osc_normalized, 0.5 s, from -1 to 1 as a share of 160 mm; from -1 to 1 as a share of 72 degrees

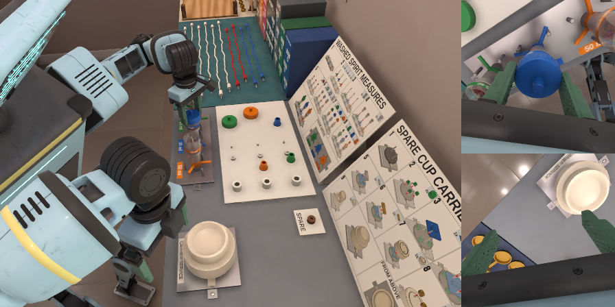R 497 -22 237, 0 0 -100, 0 100 0, 110. L 280 433 132, 0 0 -100, -21 -98 0, 56. Base. Camera 737 -219 755, -31 63 -71, 91 41 -4

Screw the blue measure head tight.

[0.000, 0.000, 0.000, 0.000, 0.000, 0.000, -1.00, 0.000, 0.001, -0.002, -0.001, -0.002, 0.306, -0.20, 0.000, 0.000, 0.000]
